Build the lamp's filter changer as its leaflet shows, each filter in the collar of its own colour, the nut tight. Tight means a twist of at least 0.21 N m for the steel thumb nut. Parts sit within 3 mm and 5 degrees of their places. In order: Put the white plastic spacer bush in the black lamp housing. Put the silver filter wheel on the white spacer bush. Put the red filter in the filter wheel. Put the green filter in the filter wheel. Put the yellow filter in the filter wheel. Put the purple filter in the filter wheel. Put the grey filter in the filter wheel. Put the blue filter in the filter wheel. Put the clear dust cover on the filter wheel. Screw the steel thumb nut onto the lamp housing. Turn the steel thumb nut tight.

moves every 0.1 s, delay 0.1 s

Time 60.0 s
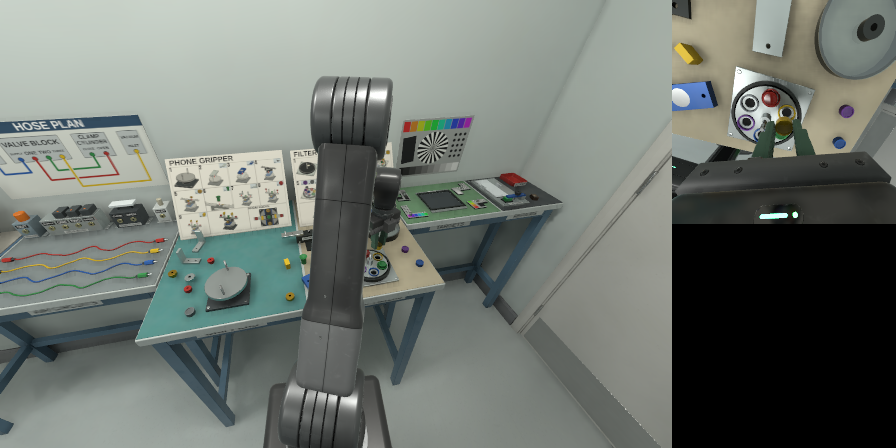C538 R532645406499600500584501555024e502525342

R500511499
hold
hold
hold
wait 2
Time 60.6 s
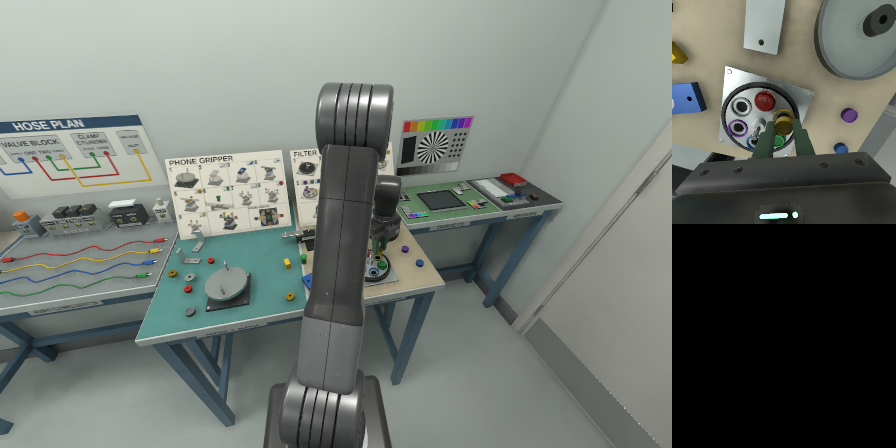C538 R532648406500600500584500555024e503526344

R498499499
hold
hold
hold
R500505498
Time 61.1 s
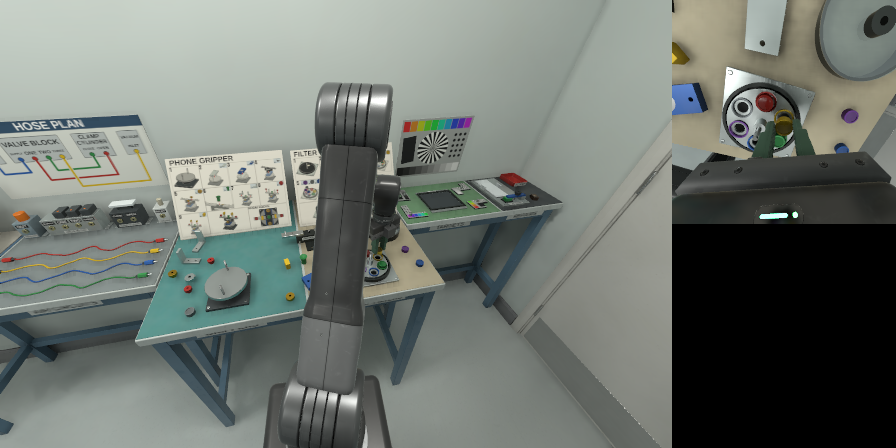C538 R532648406500600500584500555024e503526344

R500511498
R500512499
R499509499
R499506499
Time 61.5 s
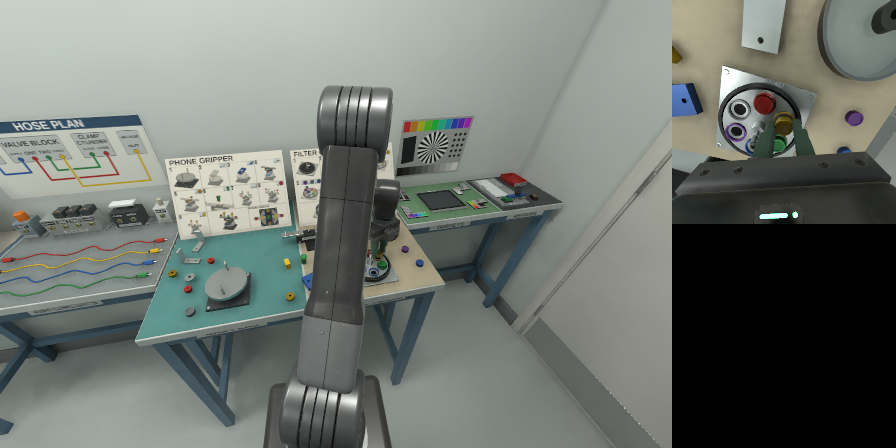C538 R532652406500600500584500555024e503528347

R499504499
R500501499
hold
R500499499
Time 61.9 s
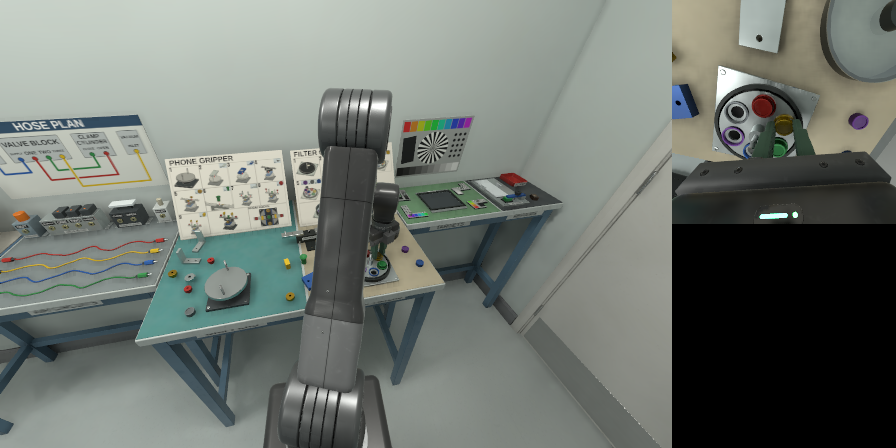C538 R532653406500600500584500555024e503528348

hold
R499499499500500500510
R499499499500500500509
hold
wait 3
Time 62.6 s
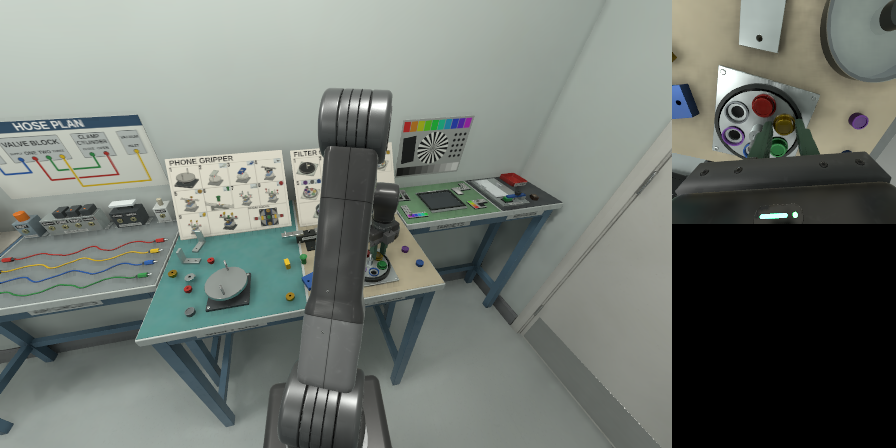C538 R532654406500600500584500555033e503529348

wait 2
R501483500500503500500
R504468501500506500500
R516464507500509500500
R529471514500511500500
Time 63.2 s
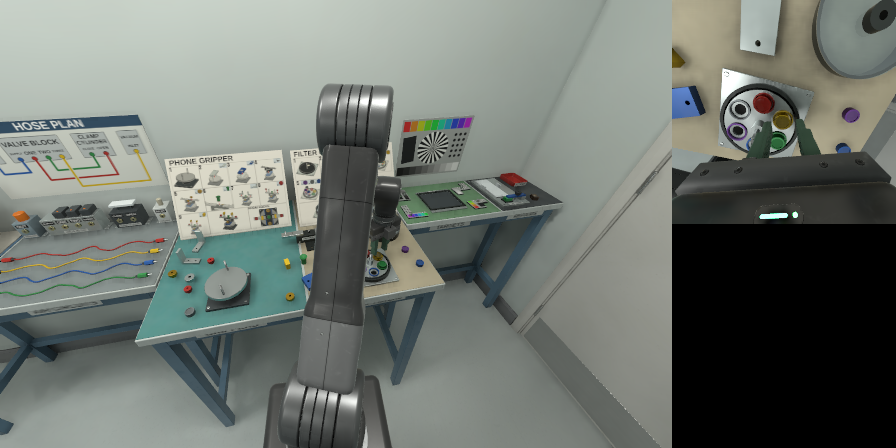C538 R533645407500600500587500550033e504526343

R540483520500512500500
R544495522500512500500
R541506521500512500500
R535514517500511499500
